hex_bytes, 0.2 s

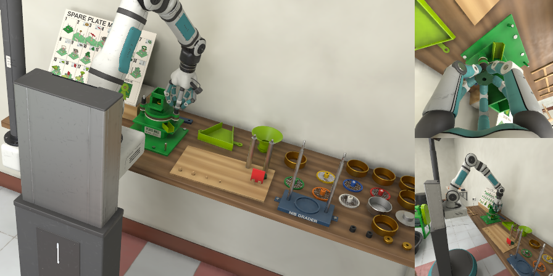R 15 961 1745, -12 99 4, -93 -12 35, 31, tips 0 -21 147, 21 -6 146, 14 20 147, -15 20 147, -22 -7 147. Base. Camera 1119, 7 53 84, 99 -13 0

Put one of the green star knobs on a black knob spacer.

7FA7FC8167C77F47FFE76800800800800800800800800800800800800800800800800800800
